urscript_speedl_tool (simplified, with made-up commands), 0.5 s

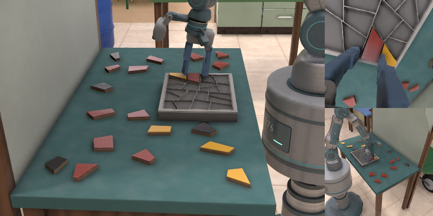R 70 552 1366, -19 98 -1, -98 -19 -2, 49. Base. Camera 604, -1 45 89, 100 2 0

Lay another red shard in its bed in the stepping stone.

speedl(in_tool([0.031, 0.045, -0.038, 0.00, 0.04, -0.23]), a=5)
rq_move(128)
set_base([0.000, 0.000, 0.000])
